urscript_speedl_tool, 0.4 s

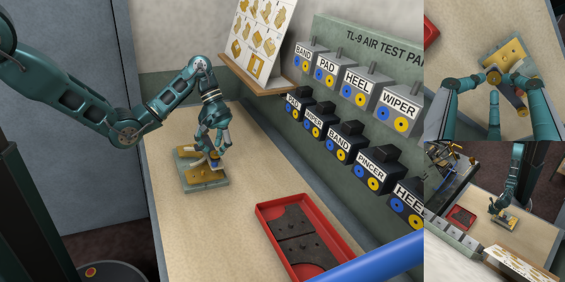R 15 509 697, 0 100 1, -65 0 76, 33, tips 0 -27 152, 21 12 152, -20 12 152. Base. Camera 655, 1 57 82, 100 -1 0

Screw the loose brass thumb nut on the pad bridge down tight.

speedl(in_tool([0.016, 0.006, -0.050, 0.00, -0.01, -0.28]), a=5)
rq_move(184)
set_thumb([0.000, 0.000, 0.000])
set_index([0.003, 0.001, 0.001])
set_middle([-0.003, 0.000, 0.000])
set_base([0.000, 0.000, 0.000])
